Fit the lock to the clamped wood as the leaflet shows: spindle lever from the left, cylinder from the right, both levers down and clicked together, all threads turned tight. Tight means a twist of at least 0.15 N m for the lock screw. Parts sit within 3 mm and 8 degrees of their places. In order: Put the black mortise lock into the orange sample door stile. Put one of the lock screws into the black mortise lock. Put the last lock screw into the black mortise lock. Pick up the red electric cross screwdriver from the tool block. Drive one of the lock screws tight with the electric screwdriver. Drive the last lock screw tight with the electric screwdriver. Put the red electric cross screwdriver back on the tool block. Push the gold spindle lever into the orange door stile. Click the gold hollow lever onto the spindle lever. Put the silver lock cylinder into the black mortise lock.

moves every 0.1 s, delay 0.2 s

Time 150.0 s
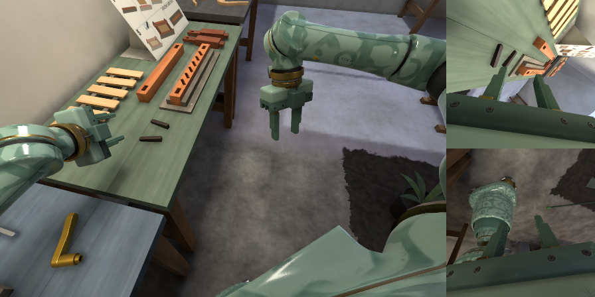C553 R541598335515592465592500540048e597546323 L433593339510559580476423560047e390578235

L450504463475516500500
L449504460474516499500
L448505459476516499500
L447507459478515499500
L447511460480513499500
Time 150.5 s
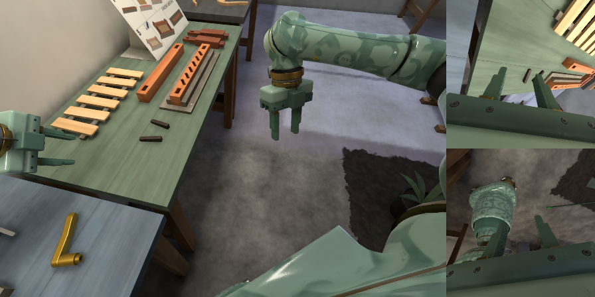C553 R541598335515592465592500540048e597546323 L408596320527586543497456590047e378561227

L448514461482511499500
L448516462485510499500
L448517463487509499500
L449518464488507499500
L453518467489506499500
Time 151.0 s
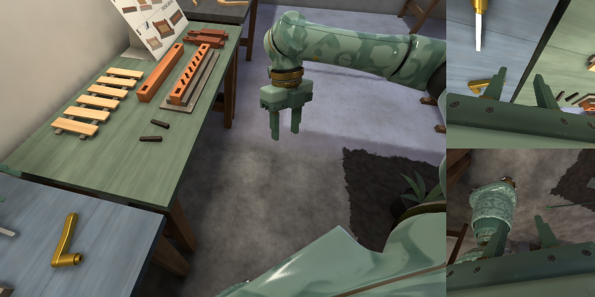C553 R541598335515592465592500540048e597546323 L380603299535593508517486597047e375555224

L465514475492505500500
L478509484495504500500
L489504491497502501500
L496501497
hold
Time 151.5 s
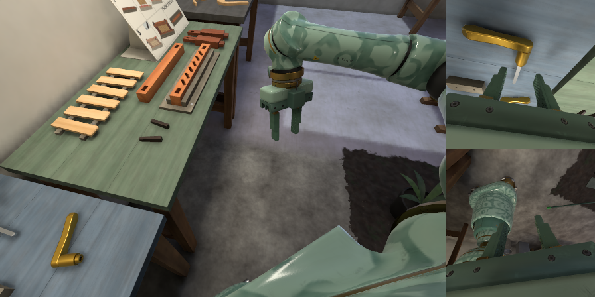C553 R541598335515592465592500540048e597546323 L362610287537592492526498597047e376554228

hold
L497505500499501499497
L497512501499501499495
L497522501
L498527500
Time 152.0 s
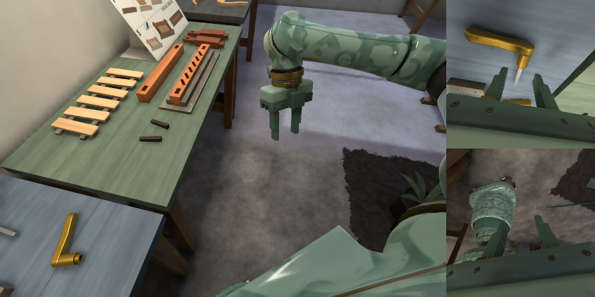C553 R541598335515593465592500540048e596546323 L360611287535593491527500596042e375555229

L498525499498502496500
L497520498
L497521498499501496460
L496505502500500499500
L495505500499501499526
